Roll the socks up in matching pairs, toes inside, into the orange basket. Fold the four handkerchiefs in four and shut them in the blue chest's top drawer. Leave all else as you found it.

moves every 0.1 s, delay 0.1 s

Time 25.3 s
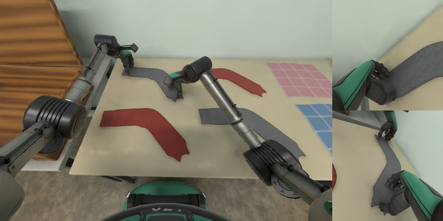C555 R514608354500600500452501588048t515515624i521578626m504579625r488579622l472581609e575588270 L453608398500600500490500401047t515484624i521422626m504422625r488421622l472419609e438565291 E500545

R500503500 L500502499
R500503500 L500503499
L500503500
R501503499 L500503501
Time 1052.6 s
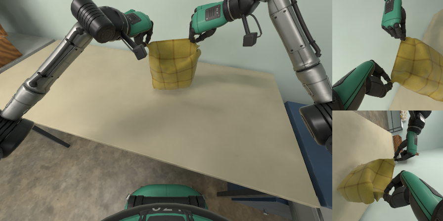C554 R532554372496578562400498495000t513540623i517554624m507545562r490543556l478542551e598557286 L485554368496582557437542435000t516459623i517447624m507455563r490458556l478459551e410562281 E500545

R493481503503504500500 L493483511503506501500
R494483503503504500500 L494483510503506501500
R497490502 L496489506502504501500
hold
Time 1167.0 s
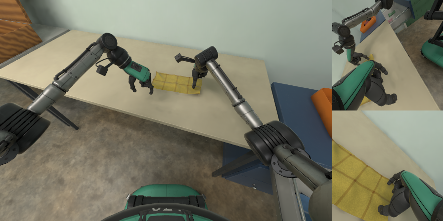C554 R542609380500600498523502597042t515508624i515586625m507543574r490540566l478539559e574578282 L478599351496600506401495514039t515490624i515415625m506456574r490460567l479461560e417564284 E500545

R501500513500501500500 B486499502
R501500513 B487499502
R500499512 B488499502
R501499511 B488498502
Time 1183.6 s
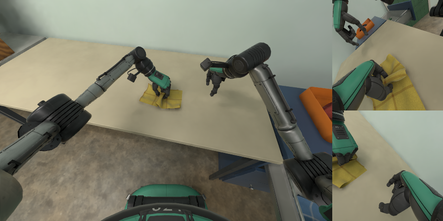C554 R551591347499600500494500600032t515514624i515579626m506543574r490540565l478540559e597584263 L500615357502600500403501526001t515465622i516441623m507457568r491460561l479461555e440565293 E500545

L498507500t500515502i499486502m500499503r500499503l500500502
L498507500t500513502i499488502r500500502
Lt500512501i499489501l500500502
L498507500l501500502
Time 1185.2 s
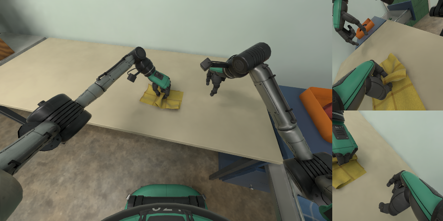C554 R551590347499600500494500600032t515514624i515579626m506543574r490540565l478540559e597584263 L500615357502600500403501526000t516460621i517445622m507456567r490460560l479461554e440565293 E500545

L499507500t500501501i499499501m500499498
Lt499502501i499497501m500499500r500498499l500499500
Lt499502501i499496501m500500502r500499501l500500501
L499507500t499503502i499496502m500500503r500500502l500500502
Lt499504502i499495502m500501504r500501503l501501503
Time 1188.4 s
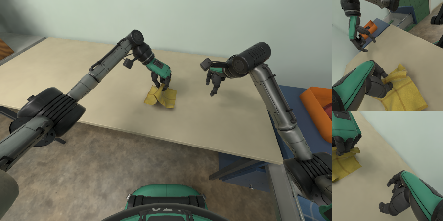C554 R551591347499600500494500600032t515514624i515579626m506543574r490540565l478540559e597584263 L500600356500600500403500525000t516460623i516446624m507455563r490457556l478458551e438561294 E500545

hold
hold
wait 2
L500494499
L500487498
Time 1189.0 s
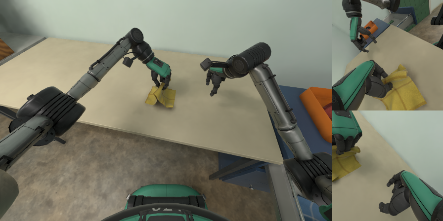C554 R551591347499600500494500600032t515514624i515579626m506543574r490540565l478540559e597584263 L500599356500600500403500525000t516460623i516446624m507455563r490457556l478458551e438561294 E500545

L500484498
L500485498
L500485498
L500484498
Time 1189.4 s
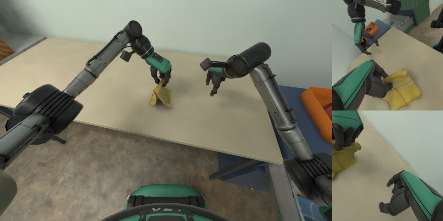C554 R551591347499600500494500600032t515514624i515579626m506543574r490540565l478540559e597584263 L499593356500600500403500525000t516460623i516446624m507455563r490457556l478458551e437559294 E500545

L500485498499501499500
L500485497
L499487494500500500500
L497489491
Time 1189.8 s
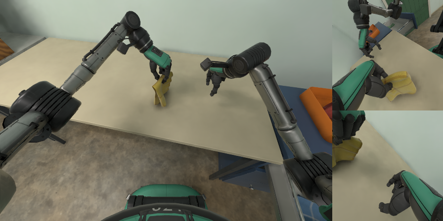C554 R551591347499600500494500600032t515514624i515579626m506543574r490540565l478540559e597584263 L500586355501600499403501526000t516460623i516446624m507455563r490457556l478458551e436558295 E500545

L496490490
L496490490
L496490489
L496491490e489499497
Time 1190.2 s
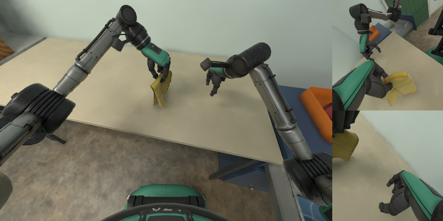C554 R551591347499600500494500600032t515514624i515579626m506543574r490540565l478540559e597584263 L498582350501600500403501525000t516460623i516446624m507455563r490457556l478458551e433558294 E500545

L498494493
hold
hold
hold
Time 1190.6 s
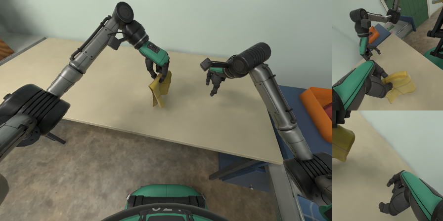C554 R551591347499600500494500600032t515514624i515579626m506543574r490540565l478540559e597584263 L497580348501600500403501525000t516460623i516446624m507455563r490457556l478458551e430558293 E500545

hold
hold
hold
hold
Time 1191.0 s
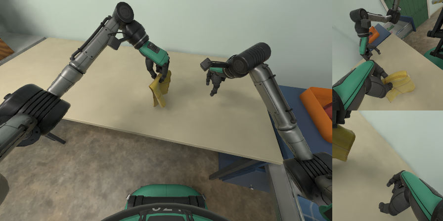C554 R551591347499600500494500600032t515514624i515579626m506543574r490540565l478540559e597584263 L497580348501600500403501525000t516460623i516446624m507455563r490457556l478458551e430558293 E500545

hold
hold
hold
hold
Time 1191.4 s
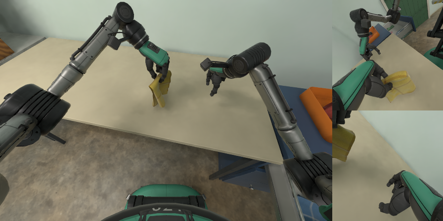C554 R551591347499600500494500600032t515514624i515579626m506543574r490540565l478540559e597584263 L497580348501600500403501525000t516460623i516446624m507455563r490457556l478458551e430558293 E500545

hold
hold
hold
hold
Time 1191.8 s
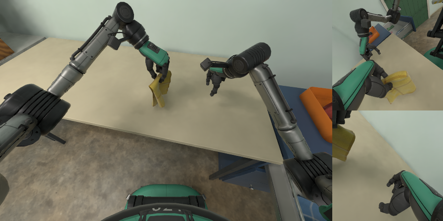C554 R551591347499600500494500600032t515514624i515579626m506543574r490540565l478540559e597584263 L497580348501600500403501525000t516460623i516446624m507455563r490457556l478458551e430558293 E500545

hold
hold
hold
hold
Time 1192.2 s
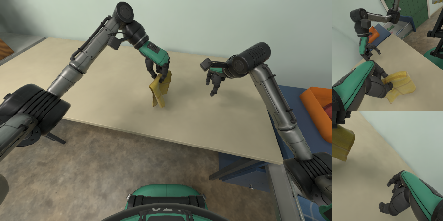C554 R551591347499600500494500600032t515514624i515579626m506543574r490540565l478540559e597584263 L497580348501600500403501525000t516460623i516446624m507455563r490457556l478458551e430558293 E500545

hold
hold
hold
R499496497503499500500 L495500493500495500500
R498493493505498501500 L490500485500491500500
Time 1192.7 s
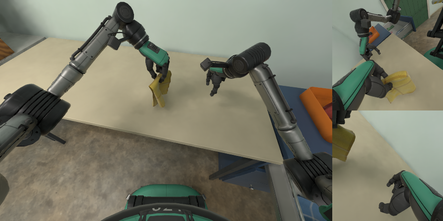C554 R551591347499600500494500600032t515514624i515579626m506543574r490540565l478540559e597584263 L497580348501600500403501525000t516460623i516446624m507455563r490457556l478458551e430558293 E500545

R497491491506497501500 L487500481500489500500
R497491491507497501500 L487500480500488500500
R498491492507497501500 L487501481500488500500
R499492492506497501500 L487501482499489500500
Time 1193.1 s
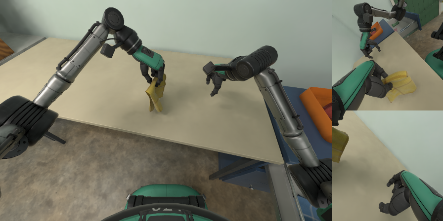C554 R550588345498600507490493599032t515514624i515579626m506543574r490540565l478540559e599585259 L493580342501600500401501513000t516460623i516446624m507455563r490457556l478458551e420563287 E500545

R498492492506497501500 L488500482499489500500
R498492492506497501500 L488500482499489500500
R498491492507497501500 L487500482500488500500
R497491492507496501500 L487500482500488500500
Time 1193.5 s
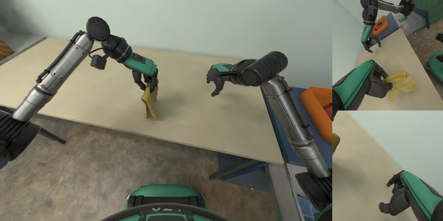C554 R549584342496599516486483598032t515514624i515579626m506543574r490540565l478540559e602586254 L488581334501600500400501496000t515460623i516446624m507455563r490457556l478458551e411566279 E500545

R498492492506497501500 L488501481499489500500
R498492492506497501500 L488501481499489501500
R498492492507497501500 L488500482500489501500
R498491492507497501500 L487500482500489500500
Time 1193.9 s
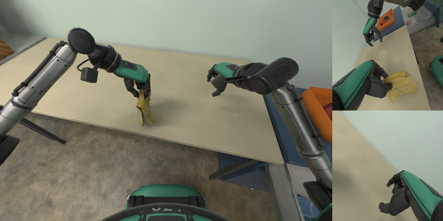C554 R548580339494596526482473594032t515514624i515579626m506543574r490540565l478540559e604586249 L482581326500600500403500477000t515460623i516446624m507455563r490457556l478458551e402566271 E500545

R498492492506497500500 L487501482499489500500
R498492493506497500500 L488501483499489500500
R498495496 L493500489500493500500
hold
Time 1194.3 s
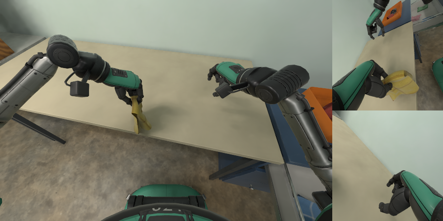C554 R548577336492593535478464590032t515514624i515579626m506543574r490540565l478540559e606586244 L477581318500600500408500461000t515460623i516446624m507455563r490457556l478458551e394564262 E500545

R500500500
hold
hold
hold
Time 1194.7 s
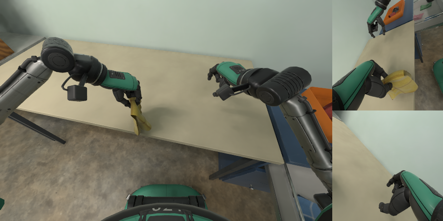C554 R547576335491593536477463590032t515514624i515579626m506543574r490540565l478540559e606586243 L476581317500600500409500459000t515460623i516446624m507455563r490457556l478458551e393564260 E500545

hold
B494498497
B484494492
B471490487
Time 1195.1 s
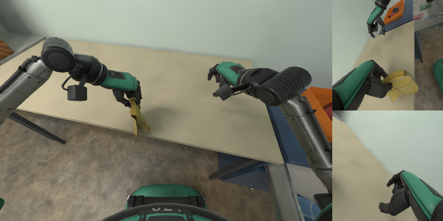C554 R547577335491593536477463590032t515514624i515579626m506543574r490540565l478540559e607586242 L476582317500600499409500459000t515460623i516446624m507455563r490457556l478458551e393564260 E500545

R503497495501500501500 B461487483
B451485479
B445482476
B440481473
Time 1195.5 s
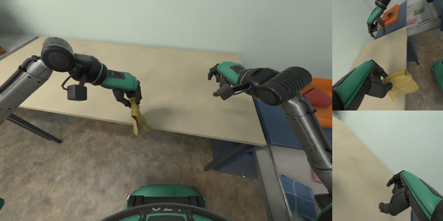C554 R547576335491593536478463590032t515514624i515579626m506543574r490540565l478540559e606586243 L476581317500600500409500459000t515460623i516446624m507455563r490457556l478458551e393564260 E500545

B438480472
B437480472
B440480474
B445482476
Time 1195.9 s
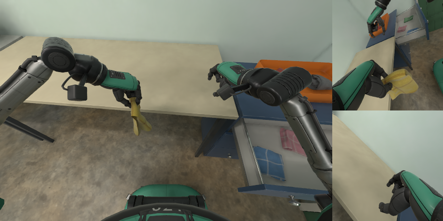C554 R547576335491593536478463590032t515514624i515579626m506543574r490540565l478540559e608586238 L476581317500600500409500459000t515460623i516446624m507455563r490457556l478458551e395564258 E500545

B453485479
R498501502 B462488483
B473491488
B485495493
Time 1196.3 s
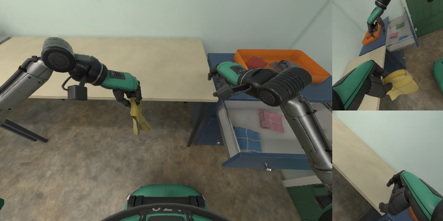C554 R547576336491593537478462590032t515514624i515579626m506543574r490540565l478540559e606586244 L476581318500600500409500459000t515460623i516446624m507455563r490457556l478458551e393564261 E500545

B496496496
B502492496
B504484492
B505474486
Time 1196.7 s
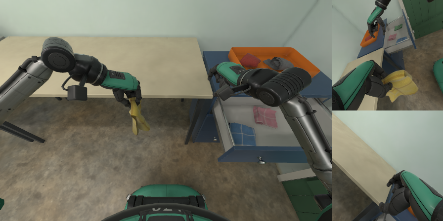C554 R547576335491593536478463590032t515514624i515579626m506543574r490540565l478540559e607586243 L476581317501600500409500459000t515460623i516446624m507455563r490457556l478458551e394564260 E500545

B507465481
B508458478
B510451474
B511444470
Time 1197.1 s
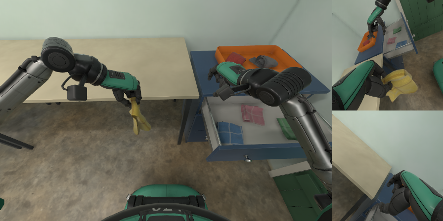C554 R547576335491593536478462590032t515514624i515579626m506543574r490540565l478540559e606586243 L476581317500600500409500459000t515460623i516446624m507455563r490457556l478458551e393564261 E500545

B511439467
B511435465
B512432463
B513430462
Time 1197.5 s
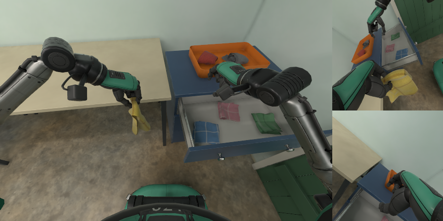C554 R547576335491593536478463590032t515514624i515579626m506543574r490540565l478540559e611586242 L476581317500600500409500459000t515460623i516446624m507455563r490457556l478458551e398564262 E500545

B513429462
B512429462
B512432463
B511435465
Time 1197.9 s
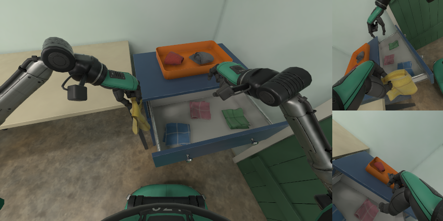C554 R547576335491593536478463590032t515514624i515579626m506543574r490540565l478540559e611586242 L476581317500600500409500459000t515460623i516446624m507455563r490457556l478458551e398564262 E500545

B511439468
B510444470
B509451473
B508458478
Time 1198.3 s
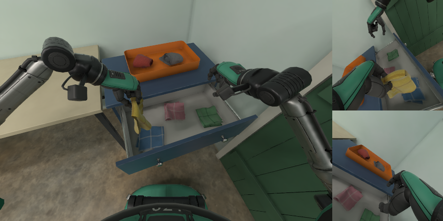C554 R547576335491593536478463590032t515514624i515579626m506543574r490540565l478540559e609586242 L476581317500600500409500459000t515460623i516446624m507455563r490457556l478458551e396564262 E500545

B507466482
B505475486
B503484491
hold
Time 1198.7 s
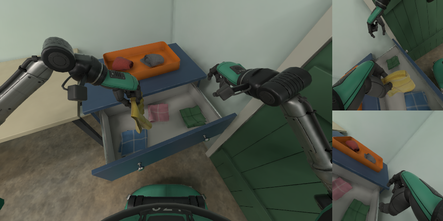C554 R547577335490593536478463590032t515514624i515579626m506543574r490540565l478540559e606586243 L476581317500600500409500459000t515460623i516446624m507455563r490457556l478458551e392564260 E500545

hold
hold
hold
hold
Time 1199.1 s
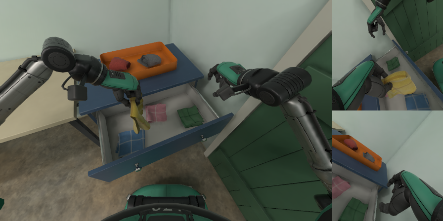C554 R547576335491593536478463590032t515514624i515579626m506543574r490540565l478540559e607586243 L476581317500600500409500459000t515460623i516446624m507455563r490457556l478458551e394564260 E500545

hold
hold
hold
hold
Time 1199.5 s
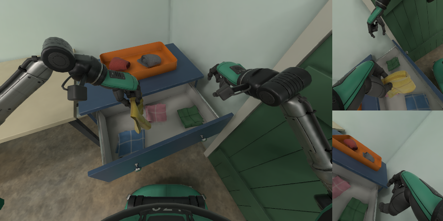C554 R547576335491593536478463590032t515514624i515579626m506543574r490540565l478540559e606586243 L476581317500600500409500459000t515460623i516446624m507455563r490457556l478458551e393564260 E500545

hold
hold
hold
hold
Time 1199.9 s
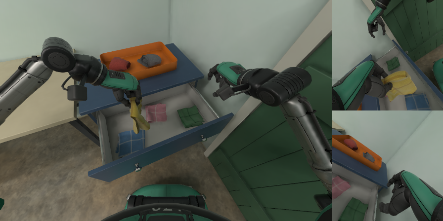C554 R547576335491593536478463590032t515514624i515579626m506543574r490540565l478540559e606586243 L476581317500600500409500459000t515460623i516446624m507455563r490457556l478458551e393564260 E500545

hold
hold
hold
hold
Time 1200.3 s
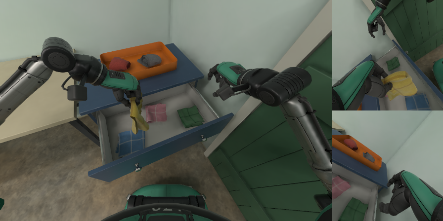C554 R547576335491593536478463590032t515514624i515579626m506543574r490540565l478540559e606586243 L476581317500600500409500459000t515460623i516446624m507455563r490457556l478458551e393564260 E500545

hold
hold
hold
hold
